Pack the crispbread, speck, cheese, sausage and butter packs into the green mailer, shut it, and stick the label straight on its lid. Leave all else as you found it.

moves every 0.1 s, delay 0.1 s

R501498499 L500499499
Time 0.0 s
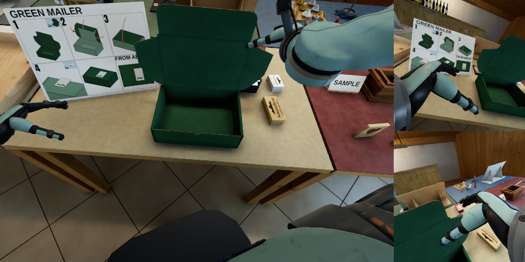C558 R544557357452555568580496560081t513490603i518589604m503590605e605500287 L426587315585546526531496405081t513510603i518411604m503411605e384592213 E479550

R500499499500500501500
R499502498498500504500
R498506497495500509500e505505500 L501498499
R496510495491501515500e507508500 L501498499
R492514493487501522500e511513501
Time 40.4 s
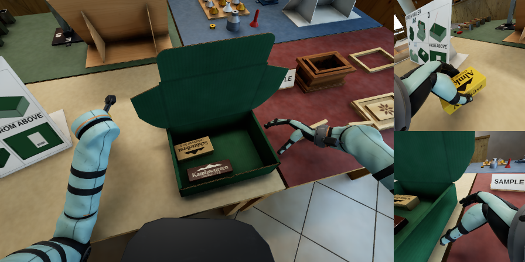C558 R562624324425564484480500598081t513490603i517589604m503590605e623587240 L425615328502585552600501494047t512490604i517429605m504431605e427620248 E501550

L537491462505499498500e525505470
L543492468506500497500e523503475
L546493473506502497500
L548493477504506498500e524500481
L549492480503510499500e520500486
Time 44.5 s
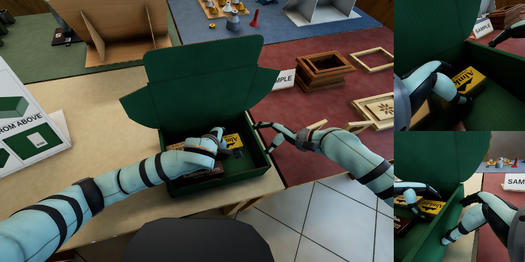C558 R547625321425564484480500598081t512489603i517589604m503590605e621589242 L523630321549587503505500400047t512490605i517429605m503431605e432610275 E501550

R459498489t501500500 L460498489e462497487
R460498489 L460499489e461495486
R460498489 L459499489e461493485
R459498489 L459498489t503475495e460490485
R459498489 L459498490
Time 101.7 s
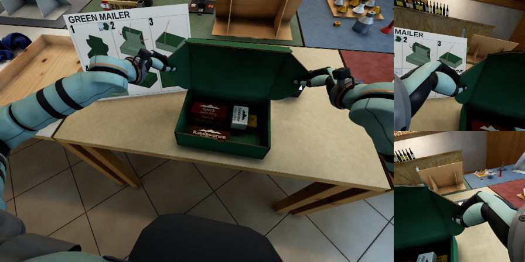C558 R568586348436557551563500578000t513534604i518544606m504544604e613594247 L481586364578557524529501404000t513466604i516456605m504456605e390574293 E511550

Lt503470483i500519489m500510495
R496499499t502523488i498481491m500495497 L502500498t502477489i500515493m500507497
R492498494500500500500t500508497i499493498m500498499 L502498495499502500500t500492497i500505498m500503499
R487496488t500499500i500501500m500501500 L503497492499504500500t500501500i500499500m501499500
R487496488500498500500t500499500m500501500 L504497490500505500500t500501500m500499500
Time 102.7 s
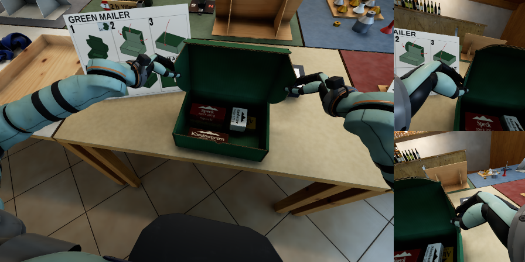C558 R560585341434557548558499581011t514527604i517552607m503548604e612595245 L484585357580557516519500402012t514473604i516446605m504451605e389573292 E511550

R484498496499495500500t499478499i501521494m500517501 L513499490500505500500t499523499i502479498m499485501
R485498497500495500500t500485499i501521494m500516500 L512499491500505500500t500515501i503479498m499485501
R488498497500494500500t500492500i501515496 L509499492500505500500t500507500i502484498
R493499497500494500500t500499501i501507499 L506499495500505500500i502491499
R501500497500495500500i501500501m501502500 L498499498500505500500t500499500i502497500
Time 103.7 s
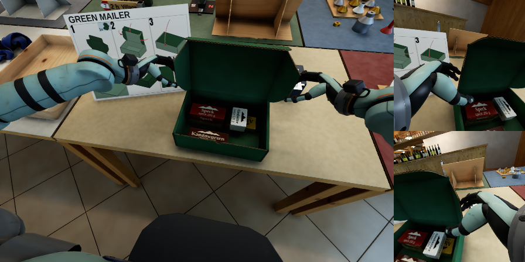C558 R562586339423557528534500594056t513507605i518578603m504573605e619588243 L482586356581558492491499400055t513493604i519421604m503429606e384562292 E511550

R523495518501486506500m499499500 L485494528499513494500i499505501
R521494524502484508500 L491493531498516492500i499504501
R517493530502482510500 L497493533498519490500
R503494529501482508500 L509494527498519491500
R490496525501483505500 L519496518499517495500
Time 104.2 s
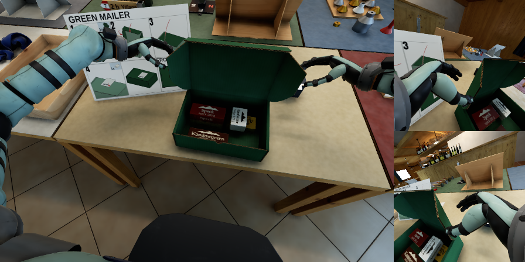C558 R573583351411545503504501600052t513507605i518571606m503572605e619582252 L477583372582545465462499408052t513493604i518428606m503429606e393567300 E511550

R488497516501487502500 L519497509500512498500
R490497508500492500500 L513497503500507500500
R494497501 L506497499500503500500
L502498498
R499498499
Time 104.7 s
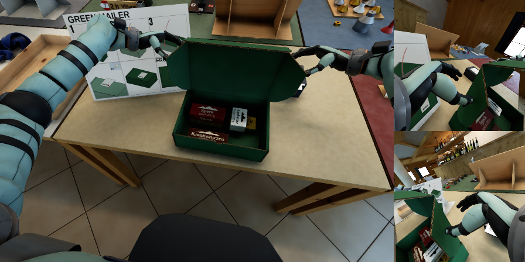C558 R568582357410542487486501599052t513507605i518571606m503572605e610580267 L484582375577542451446500416052t513493604i518429606m503429606e409569309 E511550

hold
hold
hold
R495498495500499500500 L503498493499502501500e505505501
R488499492499498500500 L507498488498504501500e507507501
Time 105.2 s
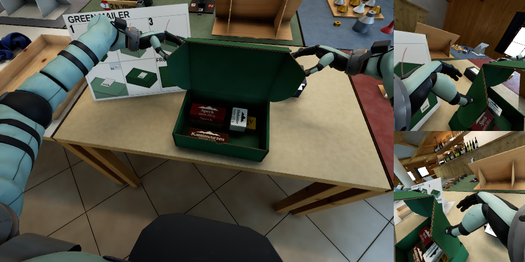C558 R567582357410542487486501599052t513507605i518571606m503572605e610580267 L484582375577542451446499416052t513493604i518429606m503429606e409569309 E511550

R482499489498497500500 L513499484499506500500e508508501
R477498488499495501500 L517499481500507500500e508507501
R475499488503493500500 L517499478504507499500
R475499487507493499500t501500500 L514499477509507498500
R479501482513495497500t502501500 L508502475514505497500
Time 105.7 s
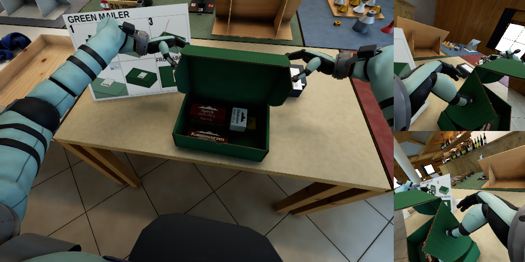C558 R556583351412543480477499597053t511506605i518571606m503572605e609582266 L491583365570543444437502422052t511493604i518429606m503429606e410574308 E511550

R486503478518497496500 L501505474518502496500
R490505475520499496500t503502500 L497506474520500495500t502500501
R492508474520500496500t504503500 L496508475520500495500
R494510476520500496500 L496510476520500495500t503499501
R494512477521500496500 L496512477520500495500t503499500
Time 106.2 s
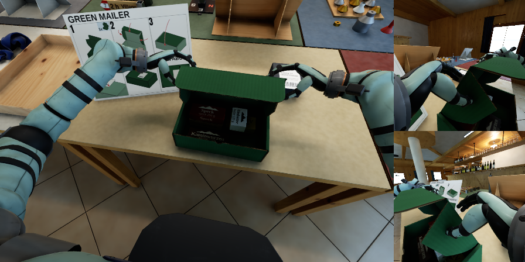C558 R550587339417556496472466590052t511507604i518571606m503572605e608595253 L491587352573556461436536432053t511494605i518429606m503429606e402586296 E511550

R494514478521500496500t504501500 L495514478520500495500
R495515479520500496500t504501500e480528473 L496516479520501495500t503499500
R495517480520500495500 L496517481520501495500t503499500
R496519482520500495500t503500500 L496518483519500495500t503499500
R497519485519500496500 L496518486518500495500
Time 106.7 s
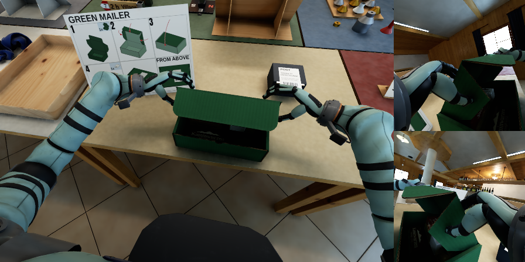C558 R548595330422560516468439573051t514508604i518571606m503572605e601607241 L489596344578560481440562449052t513493605i518428606m503429606e402598283 E511550

R498517487517500497500 L497517488516500496500
R498513491513500497500t502499501 L498512491512500497500i499501500
R499508494508500498500t501499501 L499507494507500498500
R499504497i500500499 L500503497503500499500t501500500
R499501498501500500500
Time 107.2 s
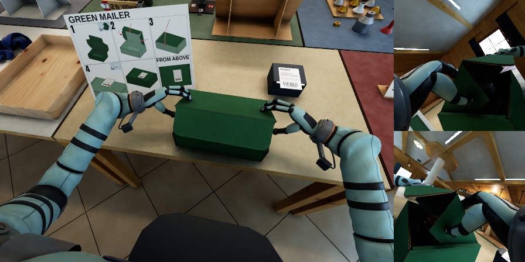C558 R548603326425559531465425556053t514507605i518572606m503572605e591615231 L487603340581558495444575465052t513493604i517428606m503429606e407608272 E511550

hold
R500499499t500501500 Li500501499
Rt500497500i500503500m500503500 L499498499t501502500i500498499m500497499
R504496500497500501500t500494500i500505501m500505501 L496496501497500501500t501505500i500495499m500494499
R509491501494500502500t499493499m500505500 L493492504494500502500t501506500i500495500m500495500
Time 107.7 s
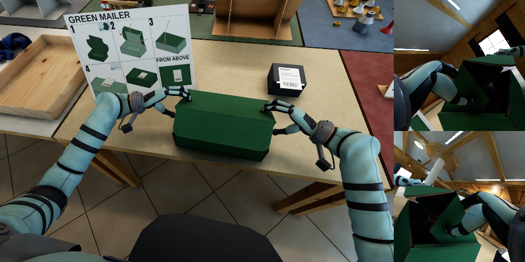C558 R549602326425559530465426557057t514505605i518575605m503574605e592614232 L486602340581559494443574464056t513495604i517426605m503426605e406607273 E511550

R512482502489501503500i500502500 L490483507490499502500t501506500
R513473503485503503500t499499500 L490472508486497503500t499502500
R506462502483506503500 L497460504483493505500t499500500
R497455500482508503500e530474513 L504453500482490506500
R493461497481510503500t500501500e527474512 L506457496482490505500t499499500
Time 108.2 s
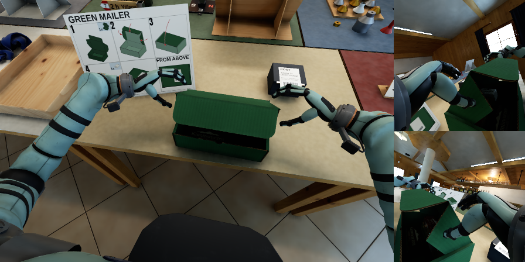C558 R553589327424561520472441576063t513501605i518577605m503577605e604606235 L484589343577562485442559443064t513499604i517423605m503423605e397597279 E511550

R492472494480510502500e525473510 L504466495481490504500
R492483493480510502500 L502477494480490504500
R493491493480510502500 L500487494480490504500
R494495493479510502500 L500494493480489504500
R495497494480511503500 L501498493480489504500
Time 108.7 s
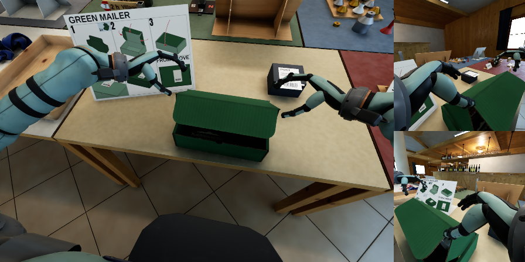C558 R549579324424565510491474596063t513502605i518577605m503577605e616592240 L485576340575562477452528417063t512499604i517423605m503423605e385574287 E511550

R496499496481511504500 L502502493480490505500
R496500498481511504500 L504504493481490506500
R497501499482511504500e503489512 L505505494483490506500
R497501499484511504500 L504505495485491506500
R498500499489508503500 L503504496489494505500
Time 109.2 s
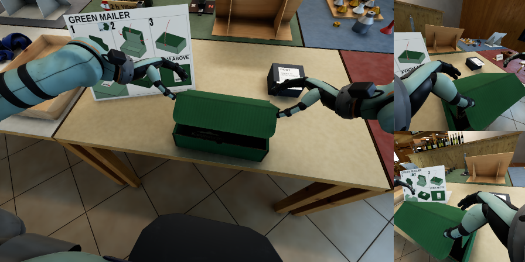C558 R546579323421561504512509599063t513502605i518577605m503577605e621583245 L487578337574560470469492405063t512499604i517423605m503423605e383561290 E511550

R499499499494504501500 L502502497493496503500
R499499499497502500500
R500499499
L500498498500500500500
hold
hold
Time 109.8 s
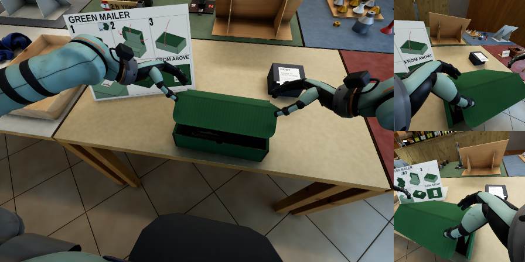C558 R546580323420560504518518597063t513502605i518577605m503577605e622581248 L488580336574560469474482405063t512499604i517423605m503423605e384559293 E511550

R498502497502500500500 L502502497502500500500
R495505496505500499500 L504505495504500499500
R491510493508500498500 L506511491508500498500
R488514491512500498500 L507515488512500497500
R489514492515500497500 L506515489515500497500
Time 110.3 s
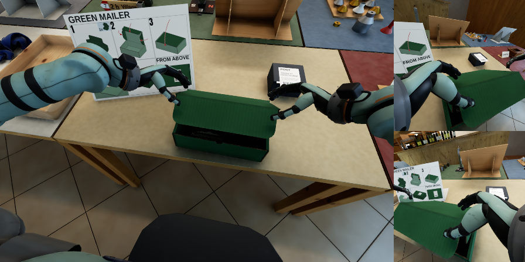C558 R544583322421561508518511598063t513502605i518577605m503577605e620585245 L489583334574561473474489404063t512499604i517423605m503423605e384562291 E511550

R493513494516500496500 L504512492516500496500
R497511496516500496500 L502511495516500496500
R499511497517500496500m500499500 L501511497517500496500
R499512499517500497500 L501512498517500496500t500499500
R500513500517500497500 L501513499517500496500
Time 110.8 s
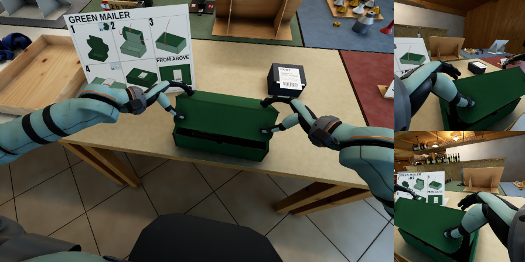C558 R541590320426561526518480596063t513502605i518577605m503577605e612599234 L491590332579561491474520405063t513499604i517423605m503423605e384578283 E511550

R501514501516500496500 L500515501516500497500
R500515501515500497500 L500516502515500497500
R500516500513500498500t499501500 L501516500513500497500
R500516499511501498500 L500517498511500497500t498499500
R499516497509501498500t498501500 L499516497509500498500
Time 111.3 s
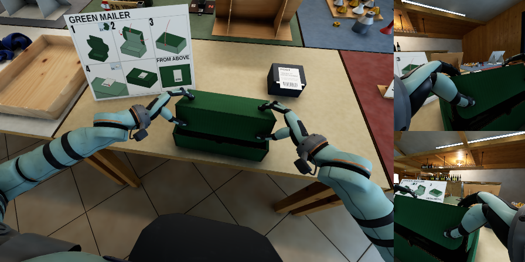C558 R541598321429556543515453587063t514501604i518577605m503577605e606606222 L492598333583556508476547415063t514498604i517423605m503423605e387592272 E511550

R499515495506500499500 L499516496506499499500t497499500
R499514496500500500500 L500514497500499500500
R499512498495500501500 L500512498495500501500
R500508499493500502500 L500509499494500501500
R500504500494500501500t499502500m500499501 L500505500495500501500t498497500
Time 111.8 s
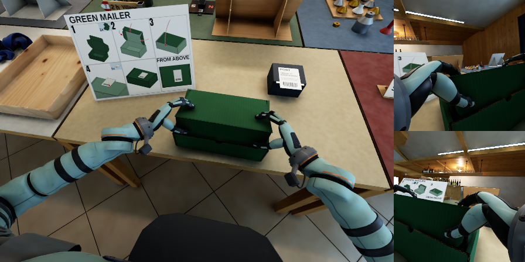C558 R540607320430554546516449584063t512501604i518577605m504578605e603608217 L491607331583554510477551417064t512499604i517423605m504422605e389597267 E511550

R500501500 L500501500497500501500t499497500
Rm500498501 Lm499502500
Rt500502500m499498500 L500499500t500496501
R500499500 Lm498503500
Rt500499500i500503500m499500500 Lt500499501i500497501m498500500
R500499499498500501500m499501500 L500499499497500501500
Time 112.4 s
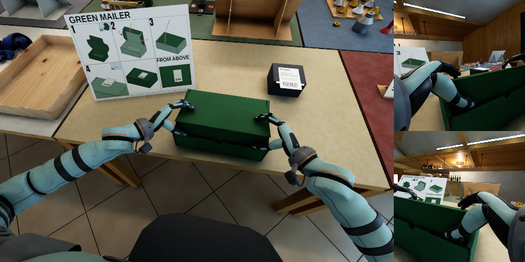C558 R540608320430556544516452586063t512501604i518577605m504578605e603608218 L491608331583555509477548416065t511500605i517423605m504422605e389596267 E511550

R500499499495500501500t500499500 L500499499495500501500t501499500i500498500m498499500
R500498498492500502500t501499500m499501500 L500498498492500502500
R500497497488499503500 L500498497488500503500i500501500m500502500
R499497496485499503500 L499497495485500503500t501495501i500503501m500504500
R499498495484500503500m499500500 L499498495484500504500t501502500i501500500m500501500
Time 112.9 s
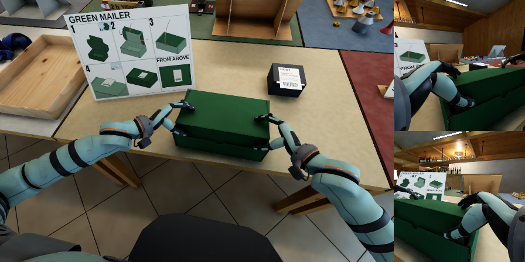C558 R540608318427560533517469594068t513499604i518579605m503580605e606606221 L491608330581559498475531408066t512498605i517421606m504419605e386591271 E511550

R499499494485500503500 L499499494485500504500i500499500
R499501494487500503500m500499500 L499500494486500503500m500501500
R499505495 L499505494
R499509495500499500500m500498500 L499509494500500500500
R499512496505499499500m500498500 L499512495505500499500
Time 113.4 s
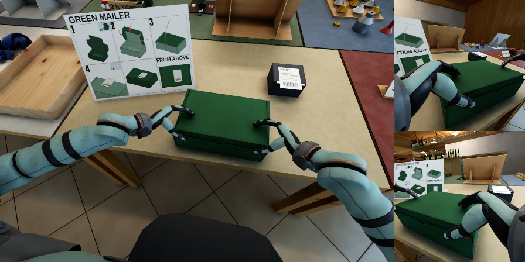C558 R540610316424561523518486597068t513499604i518579605m503581605e608605223 L490610327578561487474513404069t513501605i517420606m504419605e385586275 E511550

R500512496507500498500m500498500 L500512497508500499500m499503501
R500512497507500498500 L500512498508500499500
R500511498507500499500m500498500 L500511498506500498500
R500509499505500499500 L500509498505500499500m499502500
R499509499503500499500 L501509498503500500500
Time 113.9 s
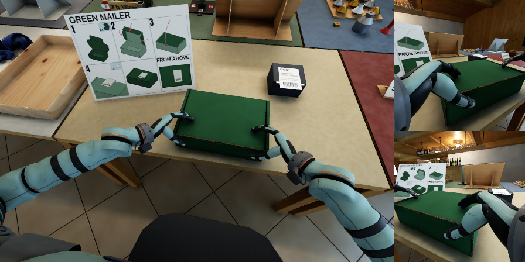C558 R540616315426560531517473595069t513499604i518579605m506581605e605607217 L490616327580560496475528407069t513501605i517420606m506418605e387594268 E511550

R499507500 L501508500501500500500
R499505501499500500500m497495501 Lm497506501
Rm496493502 Lm496507501
Lm496508502
R499502502t500504500i500496500 L502503501t500498500i500501500m495507501
R499497502t500510500i500491500m496490501 L502497501t500493500i500507500m496510501
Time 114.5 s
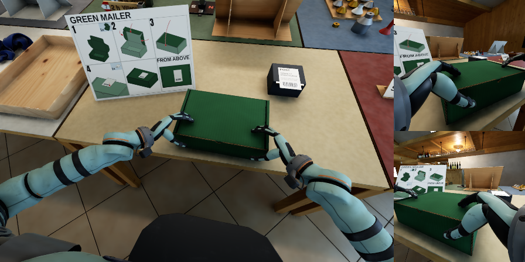C558 R540617315427559533517469594069t513499604i518579605m507583605e604608216 L490617327580559499476531408070t513501605i517420606m507417604e387595267 E511550

R500490503498500500500t500513500i500487500m497487500 L502489503497500501500t500489500i500511500m496513501
R506477506500501499500t500513500i500487500m498488500 L503477511495498501500t500490500i500510500
R513465509503501497500t500511500i500489500m499489500 L503466519493496502500t500490500i500510500m499511500
R522463514506503495500t500499500i500495500m500489500 L504467531490493503500t500502500i500511500m500512500
R529466520508504493500t500501500m500499500 L506473541488491503500i500512500m500512500e514484543
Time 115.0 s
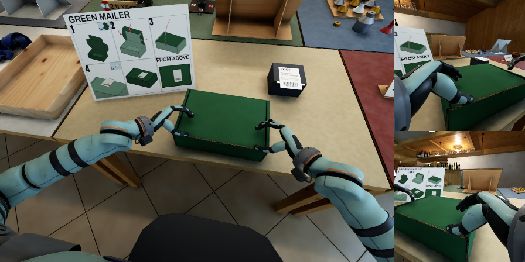C558 R543608317428561534518468593040t513514604i518564605m504570605e607606218 L491608331579561497478524405046t513489605i517432606m503430606e388592272 E511550

R534473526510505491500t501512498i500492499m500497499 L507483545487490503500i500513500m500512500
R536482529512506490500t500504500i500499500m500497500 L506492544488490503500i500512500m500513500
R535496530514507490500t500502500i500498500m500498500 L503497532492493502500i500507500m500506500
R533508530514507489500t500510498i500493498m500494499 L502499518495495502500i500505499m500506499
R530517530514507488500t500499500i500502500m500498500 L500499507t500495500i500504499m500502499
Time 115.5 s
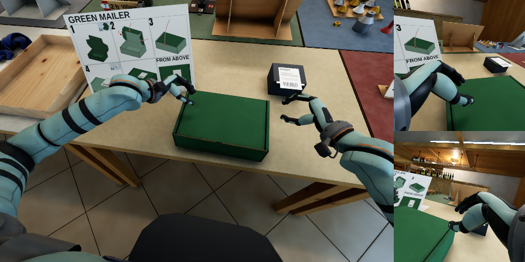C558 R561597332443563553519448583029t513519604i518559605m504563605e612600225 L494601352577564496493502400033t513494605i517449606m503448606e396585291 E511550

R528523531515508487500 L500498501t500484498i500510496m501505498
R525524531516508486500 Lt500496500i501500500m500502500
R522522531515508486500 Lt500494500i500497501
R516520533512507489500 Lt500493500i500495502m500500501
R511518533509505492500 Lt500486500
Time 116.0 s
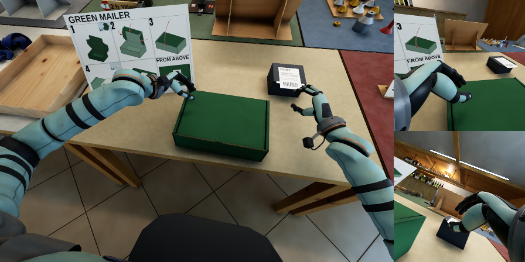C558 R578609353468555577512422561029t513519604i518561605m504561605e602607235 L494601355576565496495500400021t513485605i518452605m503451605e398585293 E511550

R506512525505503495500 Lt500490499i500502499m500501499
R503506516502502498500 Lt501484496i499510496m500505498
R501502507 Lt500498500i500499500m500500501
Lt500498500i500499500m500499500
Lt500492498i500503499m500502499
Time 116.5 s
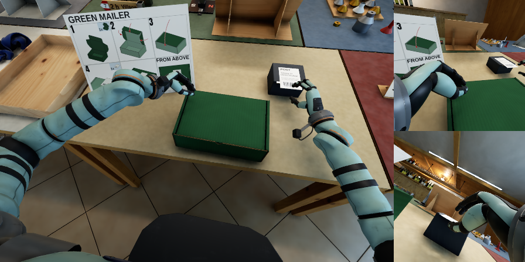C558 R582614363475551582509417555030t513519604i518561605m504561605e598608242 L494601355576565496495500400003t513470603i517455604m503453605e398585293 E511550

Lt499500501i500497501m500499500
R499499499 Lt500496499i500502500m500501500
Lt500504502i500495502m500497502
L499499499m500498501
L499499500t500503501
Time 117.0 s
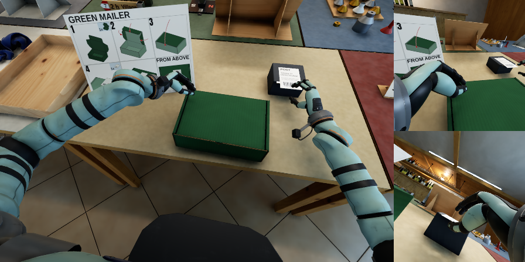C558 R581614363475552582510417555030t513519604i518561605m504561605e598608242 L494601355576565496495500400005t513469604i517452605m503452605e398585293 E511550

hold
hold
hold
R502501504t500504500i500496500m500495500
R503503510
R504505517i500496500m500495500
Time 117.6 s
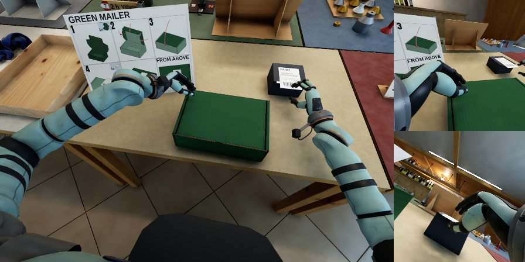C558 R582615364475551582510417555029t513519604i518560605m504560605e598608243 L494601355576565496495500400007t513470604i517451606m503451606e398585293 E511550

R505506521t500503500i500496500m500495500 L500499499
R505503518t500503500i500496500m500495500
R503500512i500496500m500495500
R501498506t499503500i500496500m500495500
Rt499503500i500496500m500495500
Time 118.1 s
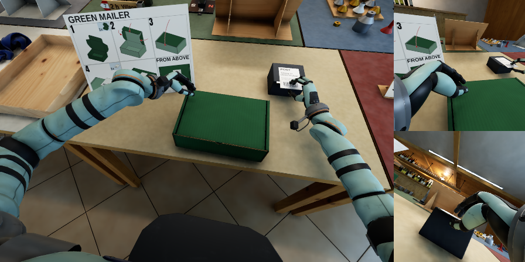C558 R584618373474551582510417555016t513524604i518554605m504552605e597604253 L494601355576565496495500400007t513470604i517451606m503451606e398585292 E511550

Rt500503500i500496500m500495500
Rt500503500i500496500m500495500
Rt500503500i500496500m500497500
Rt500504500i500495500m500500499
Ri500495500m500500499
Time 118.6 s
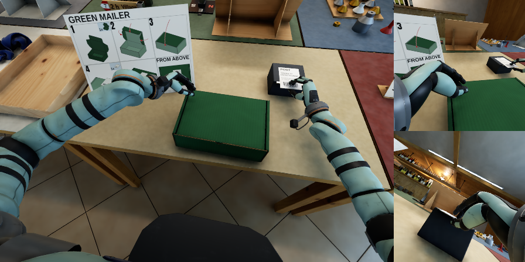C558 R584617374475551582510417555008t513527604i518548605m503547606e597604254 L494601355576565496495500400007t513470604i517451606m503451606e398585293 E511550

R500498500t500505500i500495500
R500492501t500501500i500498500
R501485503t500507498i500496498m500497499
R501477508t501513495i499492496m500495498
R502469511t501517493i499490495m500494497
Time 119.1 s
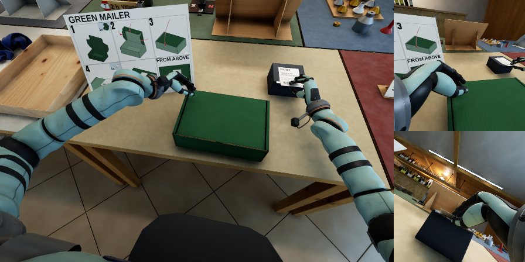C558 R584614374475552582509417555001t513531604i518542605m503547605e598603254 L494601355576565496495500400007t513470604i517451606m503451606e398585293 E511550

R502463510
R500460506i499489495m500495498
R494458496
R484458486m501495498
R472466477500498500500t502514494
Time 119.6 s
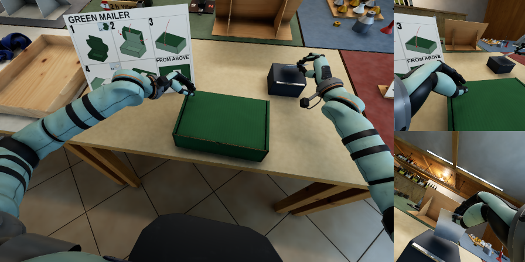C558 R584596378475552582510417555000t513534603i517541604m503544604e603597257 L494601355576565496495500400007t513470604i517451606m503451606e398585292 E511550

R462476473500497500500
R457483471
R455488470
R455492469500499500500
R455495469
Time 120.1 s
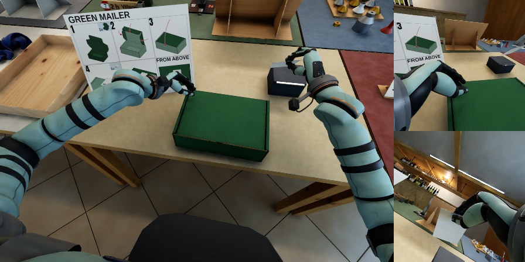C558 R564583364473552581508417556000t513534603i517541605m504544604e595606250 L494601355576565496495500400007t513470604i517451606m503451606e398585293 E511550

R454498470500500500500
R453502471500502500500
R453506473500502500500e457517484
R453509476500503500500e468511485
R455511479501503500500e474507487
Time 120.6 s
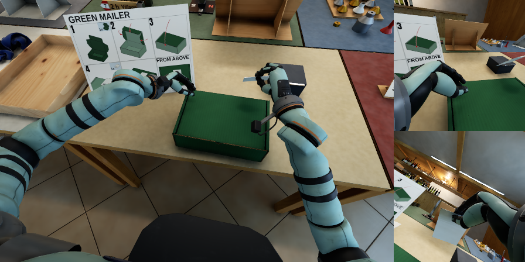C558 R539584348475552581509418556000t513534603i517541605m504544604e574618242 L494601355576565496495500400007t513470604i517451606m503451606e398585293 E511550

R460512482501503501500e479505489
R471510487e488503494
R483506492500501500500e496501499
R492503496e500500501
hold
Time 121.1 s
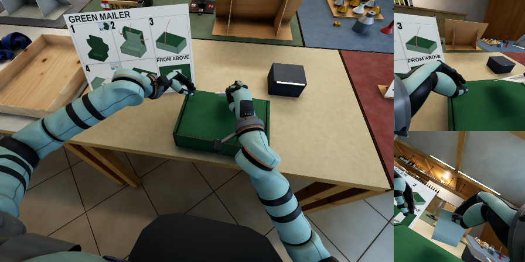C558 R520590340479552583513417555000t513534603i517542605m504544604e564621237 L494601355576564496495500400007t513470604i517451606m503451606e398585293 E511550

hold
hold
hold
R501498499
R502498499
hold
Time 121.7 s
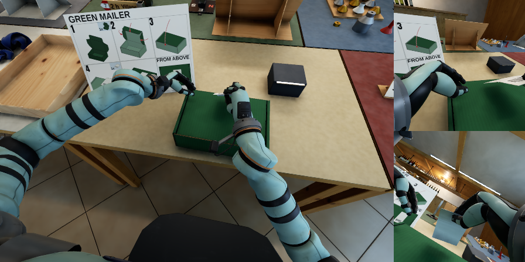C558 R519590340479552583512417555000t513534603i517542605m504544604e564621237 L494601355576565496495500400007t513470604i517451606m503451606e398585293 E511550

Rt503514495m500495498
hold
hold
R501501499501501502500
R501504498501502504500e498501495
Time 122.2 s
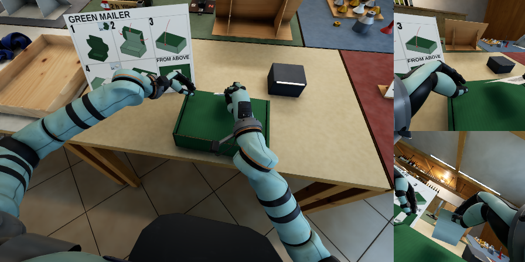C558 R520590340479552583513417555000t513534604i517542605m504543605e563621236 L494601355576565496495500400007t513470604i517451606m503451606e398585293 E511550

R501509498502503508500e497501493
R501513498503503510500e494502489 L502498498
R499515493502502507500e496502487 L506499497
R498516488501502504500e502502487 L512501495
R498516485e507501488 L523503492
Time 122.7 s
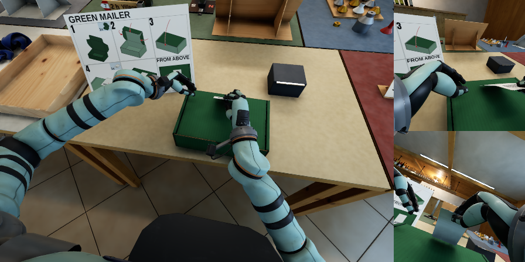C558 R520596339476546585525418551000t513534604i517542605m504543605e562622231 L495602355576565496495500400007t513470604i517451606m503451606e399586293 E511550

R498516485500500501500e510501490 L533505489
R498517487e512500492 L541506486
R498518488e512499495 L543507485
R498516491e511499497 L538509485
R499512494e508499499 L529510487
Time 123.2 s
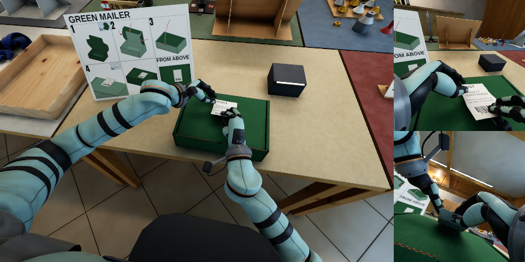C558 R518607332476545586527418551000t513534604i517542605m504543604e568622226 L515606348576565496495500400007t513470604i517451606m503451606e416597295 E511550

R500506497 L516510490
L506511493
L502510496
L501507498
L500504499
